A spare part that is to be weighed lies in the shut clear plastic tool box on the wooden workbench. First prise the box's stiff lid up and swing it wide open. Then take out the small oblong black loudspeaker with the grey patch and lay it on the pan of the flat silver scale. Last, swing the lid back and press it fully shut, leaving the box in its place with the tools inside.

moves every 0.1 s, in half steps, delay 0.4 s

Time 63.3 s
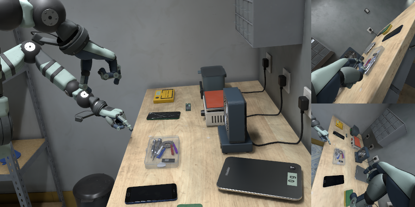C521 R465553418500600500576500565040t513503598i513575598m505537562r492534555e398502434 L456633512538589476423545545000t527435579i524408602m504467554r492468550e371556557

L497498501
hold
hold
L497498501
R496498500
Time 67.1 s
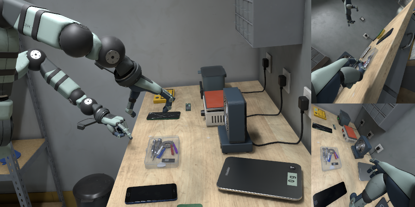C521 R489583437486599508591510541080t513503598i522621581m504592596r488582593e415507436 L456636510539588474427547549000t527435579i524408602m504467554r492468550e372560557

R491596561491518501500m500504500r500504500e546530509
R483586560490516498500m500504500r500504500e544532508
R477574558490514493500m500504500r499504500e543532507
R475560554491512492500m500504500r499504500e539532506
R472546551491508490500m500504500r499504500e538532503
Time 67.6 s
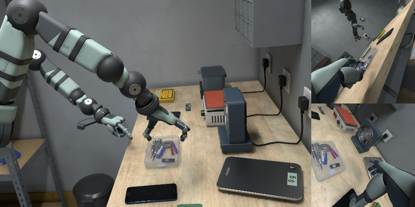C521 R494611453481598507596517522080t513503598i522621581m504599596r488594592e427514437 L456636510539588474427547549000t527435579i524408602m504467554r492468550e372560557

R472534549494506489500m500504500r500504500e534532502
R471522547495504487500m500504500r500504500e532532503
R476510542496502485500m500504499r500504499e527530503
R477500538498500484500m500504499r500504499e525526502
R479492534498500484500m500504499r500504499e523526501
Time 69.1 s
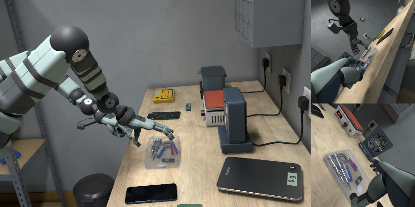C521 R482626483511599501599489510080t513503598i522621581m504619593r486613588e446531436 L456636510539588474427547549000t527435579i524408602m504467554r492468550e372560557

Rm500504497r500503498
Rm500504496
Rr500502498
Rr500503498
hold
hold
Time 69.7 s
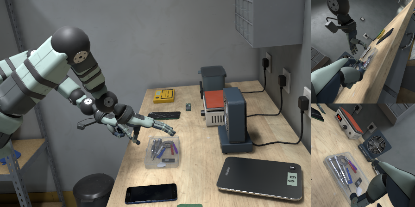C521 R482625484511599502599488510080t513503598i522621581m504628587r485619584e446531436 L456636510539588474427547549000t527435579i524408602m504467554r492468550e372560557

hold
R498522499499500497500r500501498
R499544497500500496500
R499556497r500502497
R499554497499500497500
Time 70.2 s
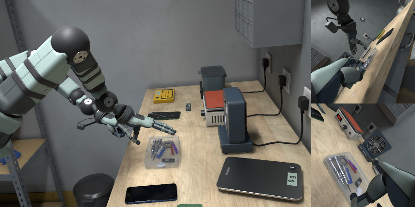C521 R482625484511599502599488510080t513503598i522621581m504629586r485622582e446531436 L456636510539588474427547549000t527435579i524408602m504467554r492468550e372560557

R499540497r499503496
R496524498501500498500
R498514499
R498512499r500502497
R498510499
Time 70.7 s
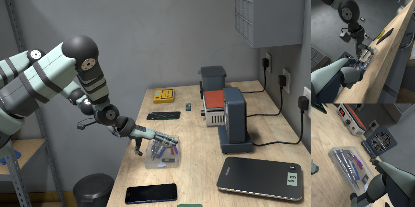C521 R482637483514599501598486511080t513503598i522621581m504629586r485622582e449538443 L456636510539588474427547549000t527435579i524408602m504467554r492468550e372560557

R498508499
R498508499
R498508499
hold
hold
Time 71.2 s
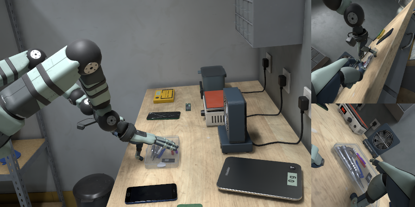C521 R482640483514599502598486511080t512503597i522621581m504629586r485622582e450540444 L456636510539588474427547549000t527435579i524408602m504467554r492468550e372560557

R503498499499502502500
R509492499498502506500
R513490499498500504500
R512492498501500503500e506504481
R505498498501500509500
R504502500499500517500
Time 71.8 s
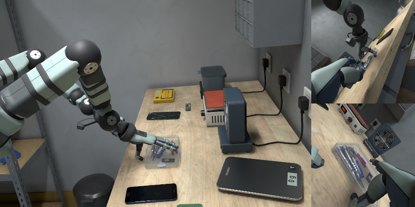C521 R483640483512599501599488510080t512503597i522621581m504629586r485622582e450540443 L456636510539588474427547549000t527435579i524408602m504467554r492468550e372560557

R504500502499498513500
R500498500
Ri501499501
Ri502498502
Ri502498503
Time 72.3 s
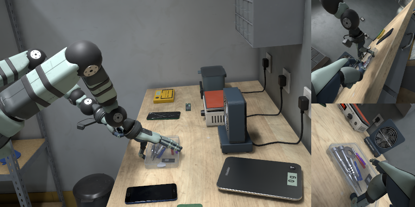C521 R485640483503600500599497510080t513503598i522621581m504629586r485622582e451540438 L456636510539588474427547549000t527435579i524408602m504467554r492468550e372560557

Ri502497503m500497503
Rm500489510
Ri501498502
R497500501499500502500i500498502m499489509
Ri499499501m499489509
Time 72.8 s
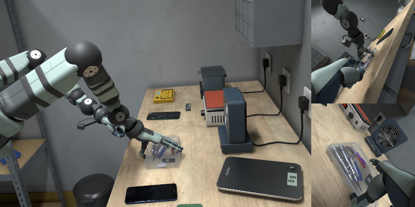C521 R485639483503600500599497511080t513503598i523621581m504629586r485622582e451540438 L456636510539588474427547549000t527435579i524408602m504467554r492468550e372560557

Ri498500500m498488509
R494502499i498501499m498488509
Ri499502498m498488508
Ri500502498m499488508
Ri501501499
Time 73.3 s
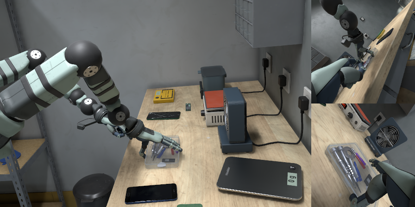C521 R486639483503600500599497510080t513501597i523619583m502623591r485622581e451540438 L456636510539588474427547549000t527435579i524408602m504467554r492468550e372560557

Rt499506500
hold
hold
Ri499494507r501497504
Ri498496505r502491510
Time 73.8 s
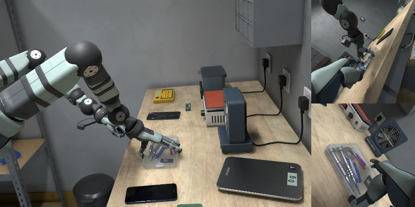C521 R485639483503600500599497511080t513498597i522622580m500619594r485623581e451540438 L456636510539588474427547549000t527435579i524408602m504467554r492468550e372560557

Ri498495506r503490510
Ri498490509r501490509
Rr499489509
Rt499508501i499492507m500493505r496488509
Rt499510501i500495505m500494504r495488508
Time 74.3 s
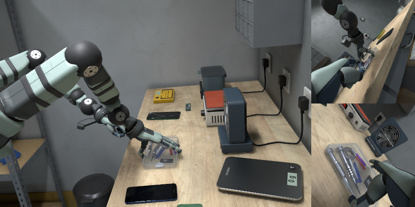C521 R485639483503600500599497511080t513497597i521620583m500619594r486617587e451540438 L456636510539588474427547549000t527435579i524408602m504467554r492468550e372560557

Rt499512501i501496504m500494504r496488508
Rt499512501r498488508
Rm500494504r500488508
Rm500493504r502488508 L498498499
hold
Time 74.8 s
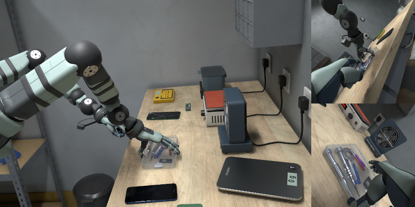C521 R486639484504600500599496511080t513494596i520616586m499615597r483612592e451540438 L456636510539588474427547549000t527435579i524408602m504467554r492468550e372560557

L500502496
R494506498 L511518474
R496510498 L525534452
R496512498 L532538446
R494512498 L530532454
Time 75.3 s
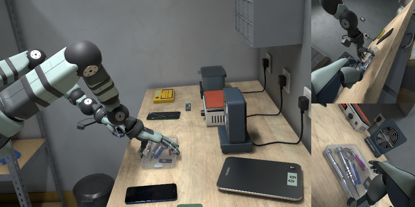C521 R486639483504600500599496511080t513494596i520616587m499614597r483611593e451540438 L456636510539588474427547549000t527435579i524408602m504467554r492468550e372560557

R494516498 L524522473
L519512491
R494516498 L515506500
L513506499
L512506498
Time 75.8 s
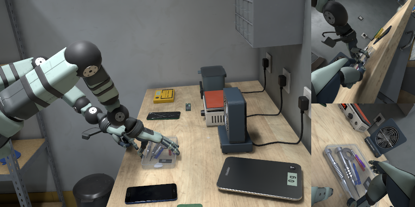C521 R486639484504600500599496511080t513493596i520616587m499614597r483611593e451540439 L462644500539588474427547549000t527435579i524408602m504467554r492468550e380569549

L509508499
L506508501
L504508500
L502508501i499498499
Li498498499
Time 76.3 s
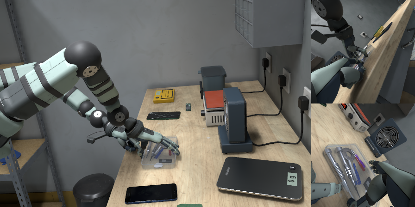C521 R486639484505600500599495511080t513493596i520616586m498614597r483611592e451541439 L466646499539588474427547549000t527435579i525409602m504467554r492468550e381572547

Li498497499
Lt501502502i497497499
Lt501502503
L498498499
L496492500t501503504
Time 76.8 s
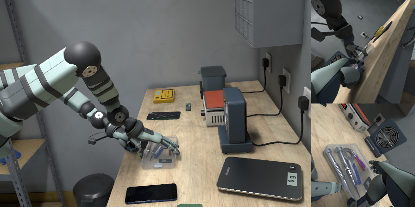C521 R486639484505600500599495511080t513493596i520616586m498614597r483611592e451541439 L467647499540588473427548549000t527433578i526409602m504467554r492468550e381573546

L497486501i497497499
L500484500
L500482500t500500499
L503484499i500495498
L504486500t499499498i500494497
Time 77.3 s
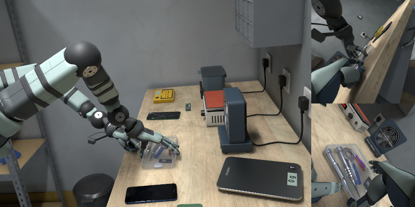C521 R486639484504600500599496511080t513493596i520616586m498614597r483611592e451541439 L466646499539588474427547550000t528435580i523409602m504467554r492468550e381572547

L506486501i500493497
L506486501i500492497
L506484501i500490497
L504482500
L505480498
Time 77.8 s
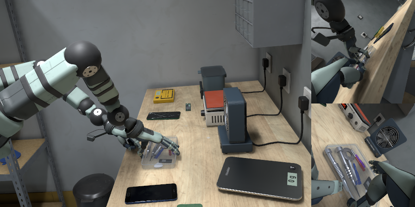C521 R486639484505600500599495511080t513493596i520616586m498614597r483611592e451541439 L466643499539588474427547550000t528435579i523412603m504467554r492468550e381569547

L505480498i499489496
L507480499i499488495
L504484500i499486495
L504490500i499485494
Li499485494
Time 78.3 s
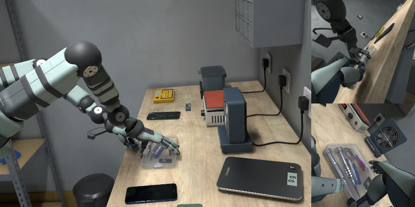C521 R486639484504600500599496510080t513493596i520616586m498614597r483611592e451541439 L467642499538589474427546550000t527435579i524415605m504467554r492468550e381567546

Li499485494
Li499483493
Rt500501500i501503496m500507495r499505496 Li499483492
Rt500500501i501505494m500511491r498510490
Rt500499500i502505493m501511491r498509490 Li498484492
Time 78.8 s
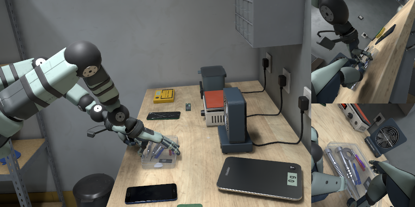C521 R486639484504600500599496510080t513493596i520617586m498615597r482612592e451541439 L467640499538589474427547550000t527435579i524413604m504467554r492468550e381567547

Ri503502497m501510489r497508489 Li498486493
Ri503497504m502508490 Li499487493
Ri503497505m502506492r498502496
Ri502497505m501501500r501497504 Li500494496
Ri502495507m499497505r502495507 Li500497498
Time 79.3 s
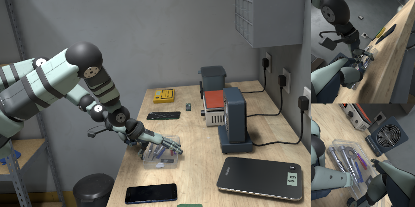C521 R486641483503600500599497510080t513493596i520624577m498627586r481622582e452541439 L467640499539589474427547550000t527435579i524405601m504467554r492468550e381567547

Ri501492510m498495507r503492510 Li501500500
Ri500492511r504491510 Li501501501
R493506501i499491510r505491510 Li501503502
Ri498491510r505491510 Li500503502
Ri498492509r505494507 Li500504502
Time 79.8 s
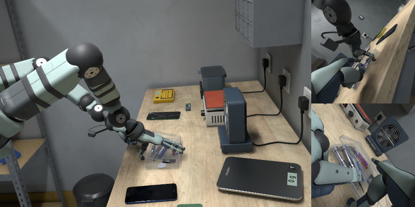C521 R486641483503600500599497510080t513493596i522625576m499632582r479623580e452541438 L468639499539588474427547549000t527435579i524395595m504467554r492468550e381567547

R491508501 Li500504502
R489500500501496498500 L500496500i500505502
R490490498501492487500 L500490500i499508504
R490480498503490484500 L500484500i499504502
R492474499503488482500i502504496r495504494 L500484500i499503502
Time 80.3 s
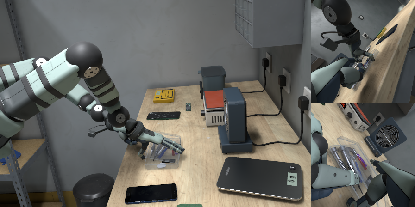C521 R486640483505600500599495510080t514493596i521621581m498629585r481620584e452541439 L468639499539588474427547549000t527435579i525399598m504467554r492468550e381567547

R496470498503490477500i502504496m501500501r496505494 L500486500i499503501
R496472498503490477500m504500501r499504496 L501486498i500502501
R498474499503490477500i501504496m505500501r503504495 L500490500
R501476498504492480500m504500500r503504495
R507484499503494488500i501504495m502501499r502504495 Li500499499
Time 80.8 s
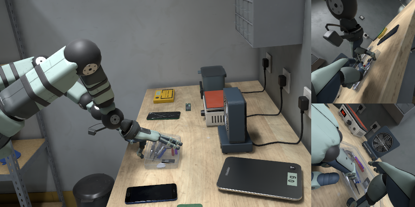C521 R486636483518598504597481517080t514493596i520616587m498629585r482617587e450538439 L468637499539588474427547549000t527435579i524407602m504467554r492468550e380565546

R512492498501498494500i501501498m501502498r501504495
R514496497i501500500
R514496497r500504495
R515496500m501501498
R513494499r500502498
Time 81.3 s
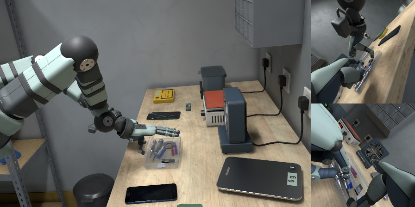C521 R487631483533594508591466523080t514493596i522621581m503629586r485620584e449537439 L469635499539588474427547549000t527435579i524409602m504467554r492468550e380564546

R512488498501500498500
R509482499502500496500m500503497r500499501
R506478501502500496500r500498502
R504478500500500496500m500502497r500498502 L493498501
R505480498m500498502 L483496510
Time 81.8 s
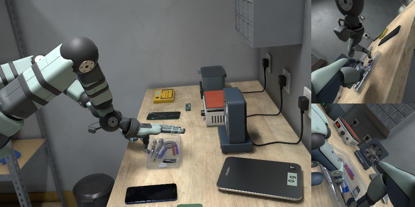C521 R492630482534594508591465522080t514493596i523621581m504629586r485624579e450537436 L469635499539588474427547549000t527435579i524408602m504467554r492468550e380564546

R505480498501500498500 L470494524
R509472499e498494480 L471482547
R515462500501502498500e496490479 L478468562
R523454497501504494500 L485458570
R530452496501504492500 L489458571
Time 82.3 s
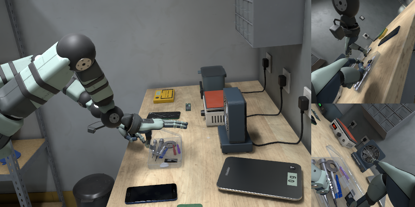C521 R495625482537593508590462522080t514493596i523621581m504630584r485622582e448534433 L467635500539588474427547549000t527435579i524408602m504467554r492468550e379562549

R537454494501506492500 L490456574e466486533
R544456493502508490500 L490456574
R550464491502508490500 L490456574
R553468492501506492500 L490460570
R553478492501506492500 L493474543
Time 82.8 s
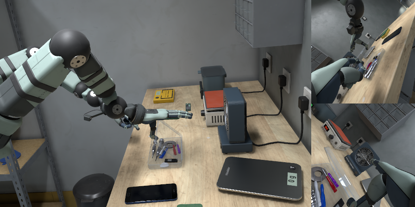C521 R501615481541591508589459520080t514493596i523621581m504629586r485622582e447531428 L463627517539588474427547549000t527435579i524408602m504467554r492468550e370556557

R550486491501506492500 L496490515
R543494492501504494500
R537498494
R530502496
R525502498501500498500
